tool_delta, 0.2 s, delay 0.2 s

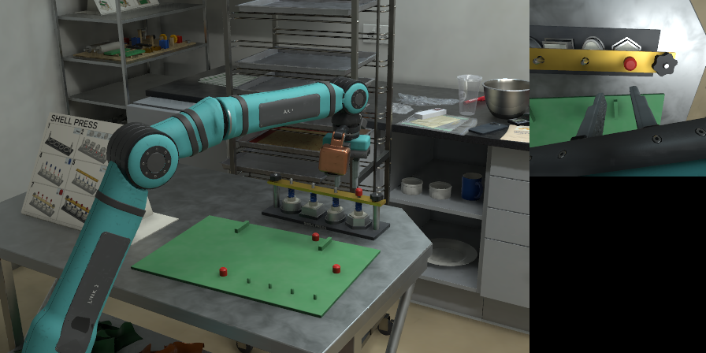R 186 657 1723, 0 100 0, 95 0 -32, 34. Camera 799, -1 35 94, 100 3 0

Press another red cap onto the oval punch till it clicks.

R430445534500500500500
